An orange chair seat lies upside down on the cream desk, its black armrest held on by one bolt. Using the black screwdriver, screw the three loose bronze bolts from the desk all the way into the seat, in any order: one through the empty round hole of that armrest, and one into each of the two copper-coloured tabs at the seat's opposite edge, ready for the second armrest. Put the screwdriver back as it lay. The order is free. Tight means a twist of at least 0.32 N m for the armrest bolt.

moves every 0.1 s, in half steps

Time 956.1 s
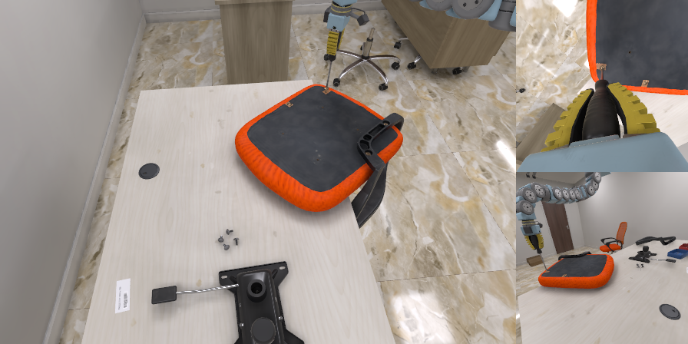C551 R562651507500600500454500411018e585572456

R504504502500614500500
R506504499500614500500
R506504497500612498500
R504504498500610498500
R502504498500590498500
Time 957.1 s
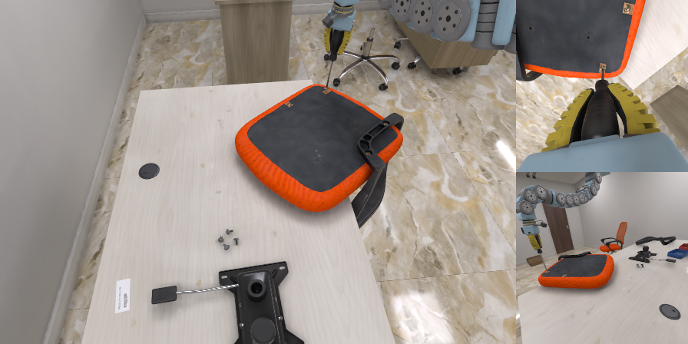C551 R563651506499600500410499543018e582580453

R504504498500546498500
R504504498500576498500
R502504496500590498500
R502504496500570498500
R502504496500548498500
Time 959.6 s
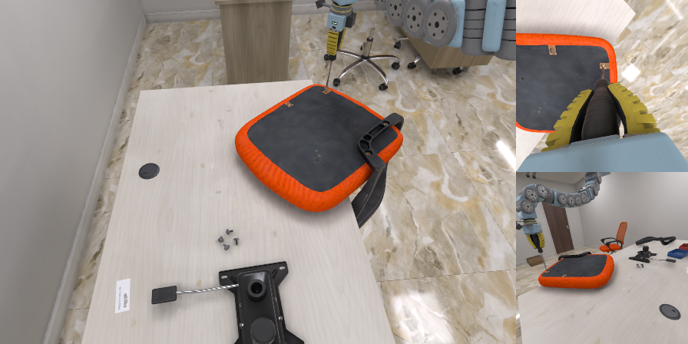C551 R562650505500600500546500589018e579580451

R500500500500402500500
R496500500500396502500
R498498504500396502500
R498500502500394500500
R498498502500394500500
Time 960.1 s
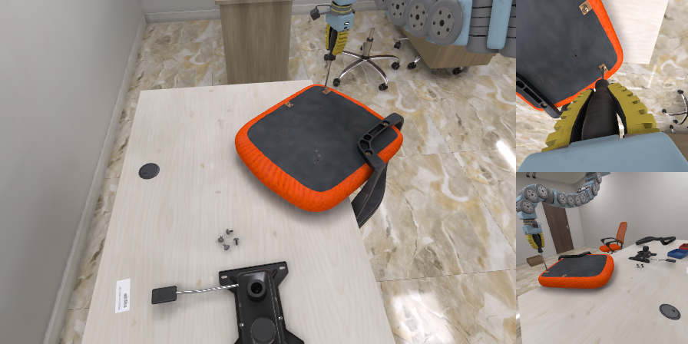C551 R561650505500600500449500586018e580580451

R498498500500396500500
R498500500500394500500
R498500502500394500500
R498498502500394500500
R498498500500392500500
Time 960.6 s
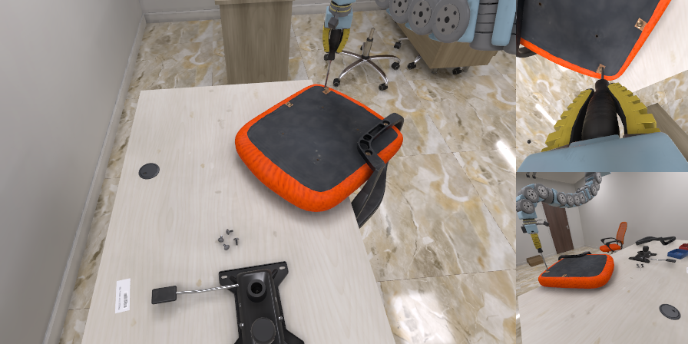C551 R561650505500600500400500501018e580580452

R498500500500390500500
R498500502500390500500
R498500502500390500500e511484509
R498500502500390500500
R498494504500390502500
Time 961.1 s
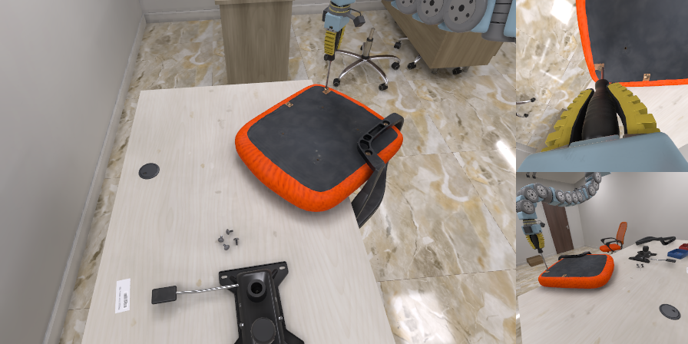C551 R560650506500600500450500413018e582577453

R498496502500390500500
R500500500500390500500
R498500500500394502500
R500496502500398500500
R502498500500398500500
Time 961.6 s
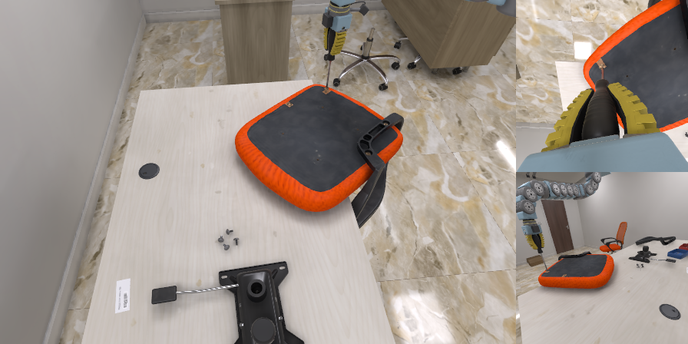C551 R560650506500600500549500413018e585566458

R500498500500398500500
R502502498498432500500
R498500498500474500500
hold
hold
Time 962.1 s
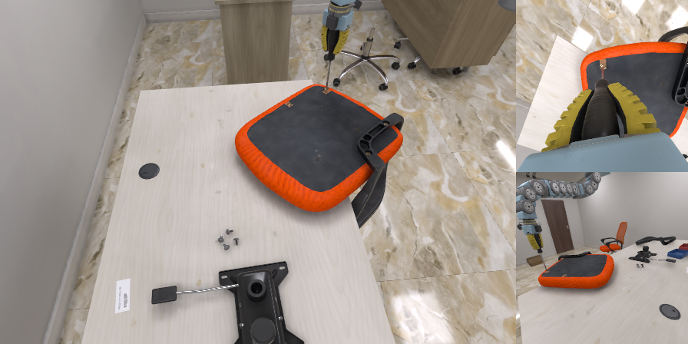C551 R560650506500600500580500440018e585564458

R502500500
R502502502
hold
R500502500
hold
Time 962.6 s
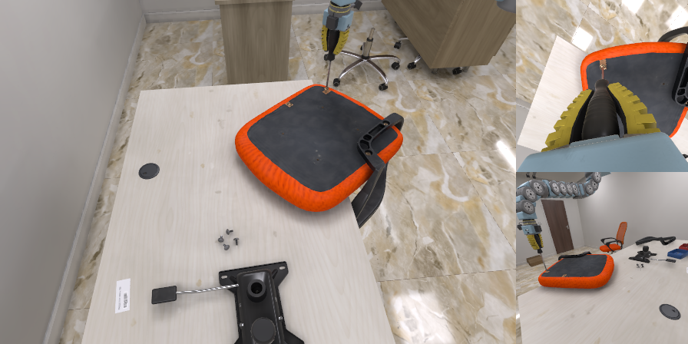C551 R560651506500600500580500439018e585564458

R500502500
hold
hold
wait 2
R502502500
hold
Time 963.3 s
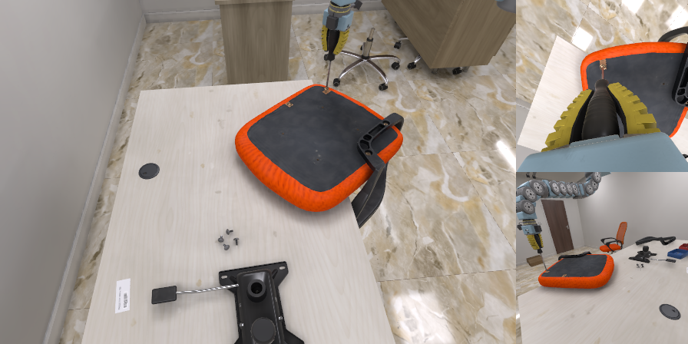C551 R560651506500600500580500439018e585564458

hold
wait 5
R502502502
hold
hold
hold
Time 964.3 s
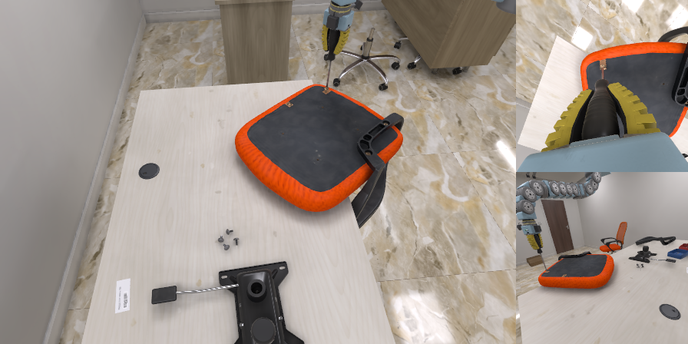C551 R561651506499600500579500439018e585565459

R498502498
R496502496
hold
R498502498
hold
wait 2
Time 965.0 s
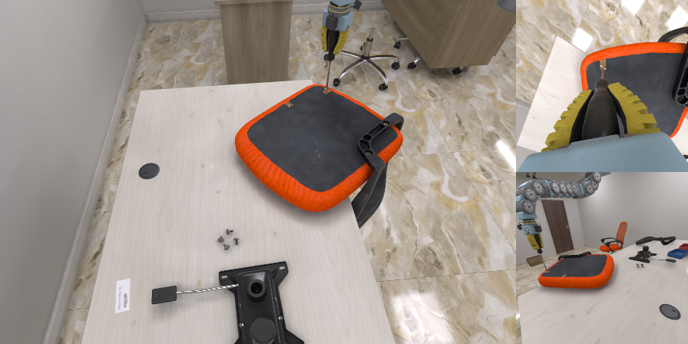C551 R560651506501600501579500439018e584564458

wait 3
R498502496
hold
hold
R500498500498514502500
R498498500498520502500
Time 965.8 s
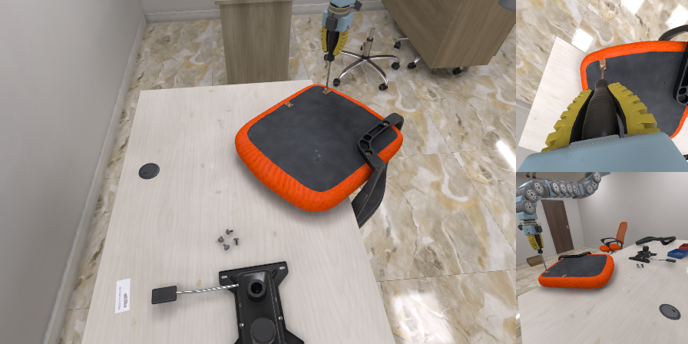C551 R560651505500600501579500438018e585564458

R498500500498490500500
R498500498498460500500
R500500498500478500500
R500500500500512502500
R500498500498518502500
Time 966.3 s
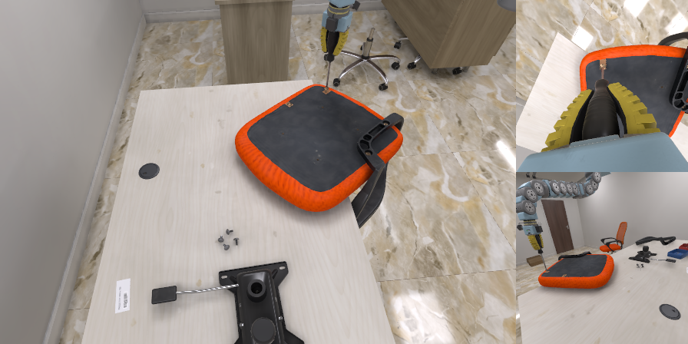C551 R560651505500600500581500442018e584564458

hold
hold
hold
R500502500
R500504500498508500500
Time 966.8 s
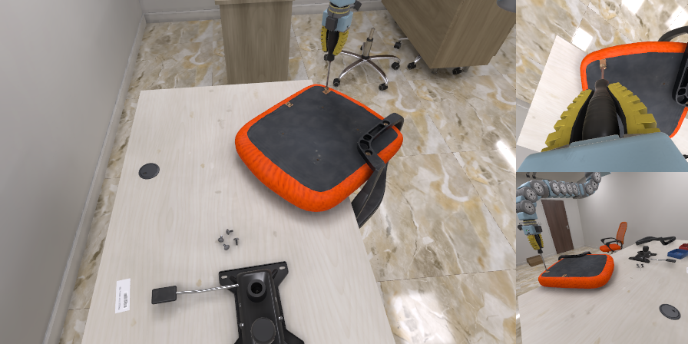C551 R560651505500600500580500439018e584564458

R500504502500546500500
R500504502500586500500e499522494
R502502504500606502500
R502502504500612500500
R505504506500614500500
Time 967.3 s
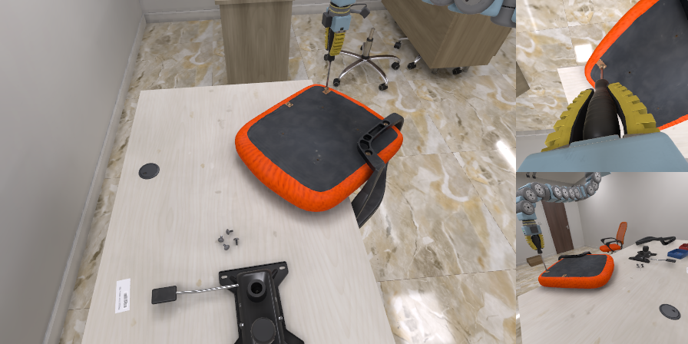C551 R560651506500600500514500401019e584572456

R505504506500616500500
R506504503500616500500
R506504503500614498500
R508504499500612498500
R510504497500610498500
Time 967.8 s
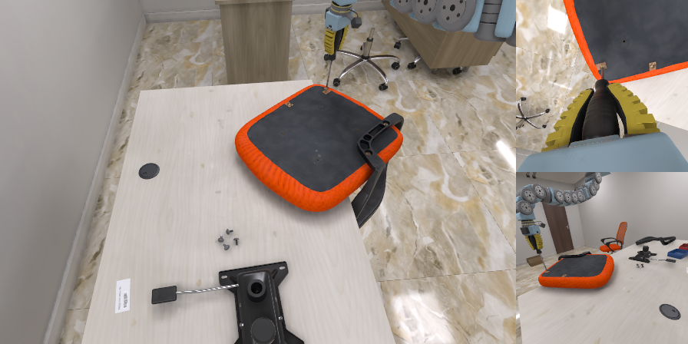C551 R562651507499600500419500442018e582578454

R508504497500610500500
R506504499500610498500
R506504497500610498500
R506504495500608498500
R506504495500608498500
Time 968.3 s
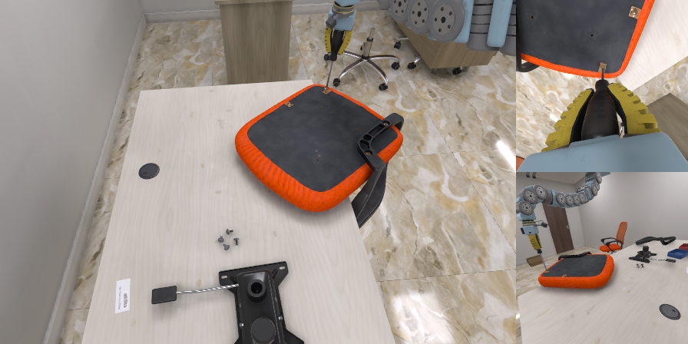C551 R563651506499600500409499541018e582580452

R503504494500610498500
R501504494500610498500
R499504494500610498500
R499504494498608498500
R499504494498608498500
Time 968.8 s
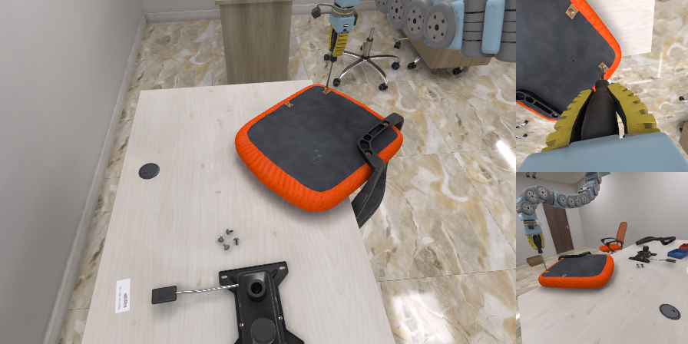C551 R563652505499600500490500600018e581582450

R499504494498610498500
R497504494498610498500
R498504496498594498500
R500504496498554498500
hold
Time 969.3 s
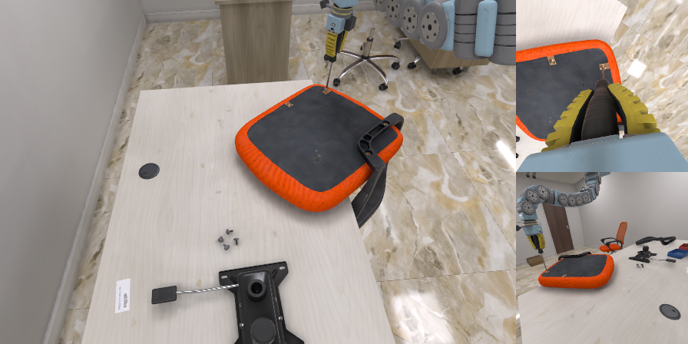C551 R562652504499600501569500573018e579580449

R502502498498502498500
hold
R502502498498496498500
R502498498498484498500
R502494498498476498500
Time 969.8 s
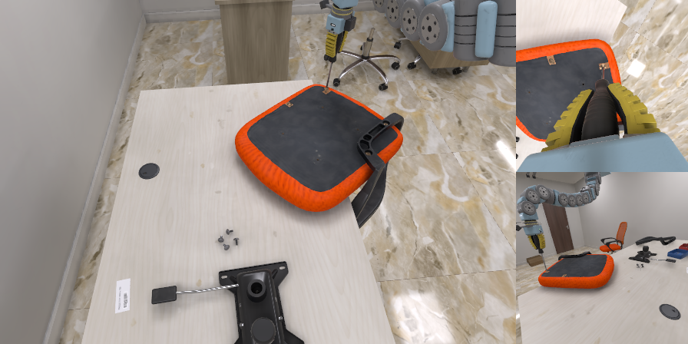C551 R562652504500600501566500575018e578580449

R500492500
R500494500498482500500
R498496500498442500500
R498498502500404500500
R496498502500392500500
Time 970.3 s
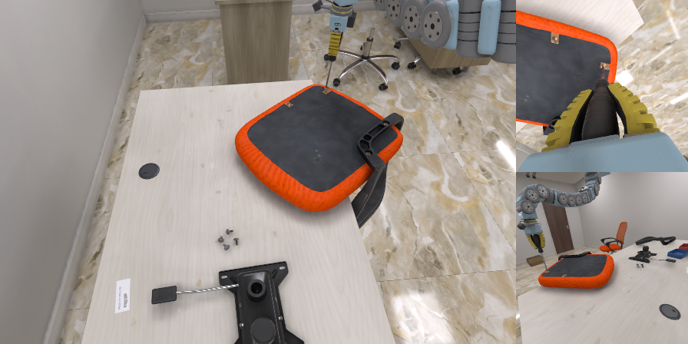C551 R562650504500600500524500597018e579580450

R498500500500392500500
R498498502500392500500
R498500502500394502500
R496498504500396502500
R496500500500394500500
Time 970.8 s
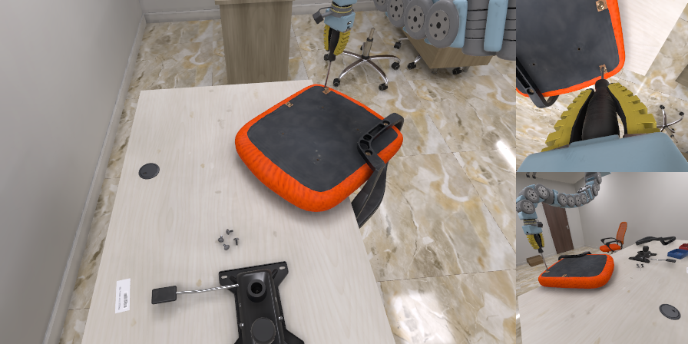C551 R561651505500600500429500570018e580580451

R496498502500394500500
R498500502500396500500
R498498502500396500500
R498500500500394500500
R496498502500392500500
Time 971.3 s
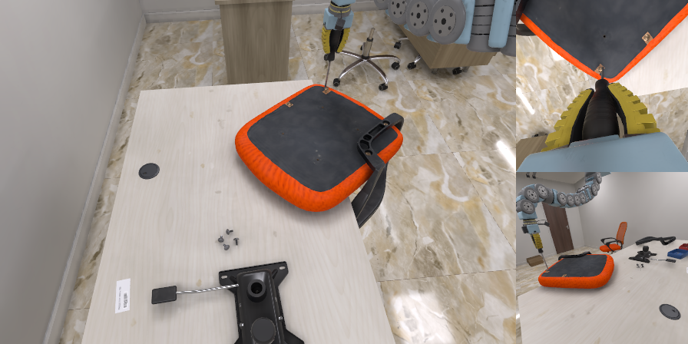C551 R560650505500600500401500486018e580580452

R498498502500390500500
R496498502500390500500
R498500502500390500500
R498498502500390500500
R500498502500390500500
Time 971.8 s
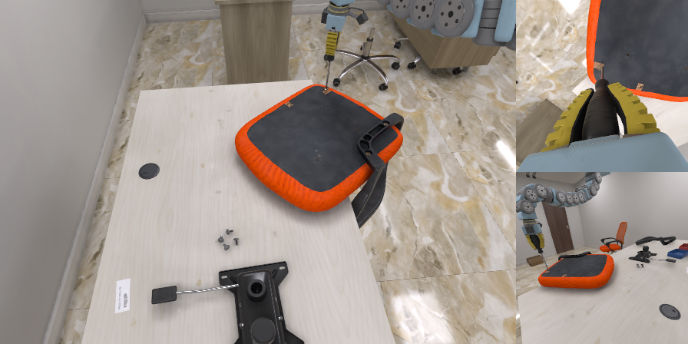C551 R560651505500600500464500407018e580578453

R498498502500390502500
R500498502500388502500
R500500500500388500500
R500502498500392500500e513474511
R500500500500428500500
